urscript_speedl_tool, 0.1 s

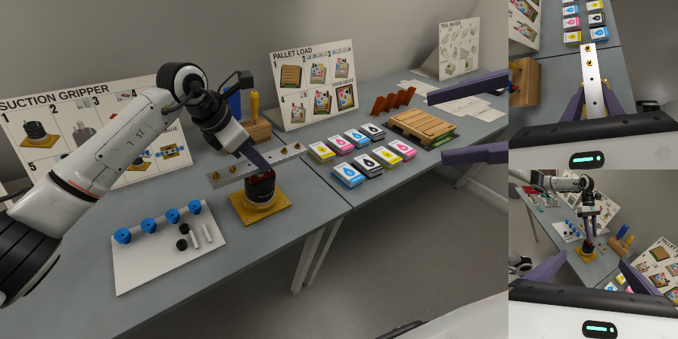R 296 188 300, -79 51 34, 29 -18 94, 128. L 13 357 408, 48 84 26, 48 0 -88, 42. Base. Camera 520, 0 69 72, 100 0 0

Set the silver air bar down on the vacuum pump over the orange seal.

speedl(in_tool([0.000, 0.000, 0.000, 0.00, 0.00, 0.00]), a=5) # right
rq_move(0) # right
speedl(in_tool([-0.011, 0.000, 0.021, 0.00, 0.00, 0.00]), a=5) # left
rq_move(192) # left
set_base([0.000, 0.000, 0.00])
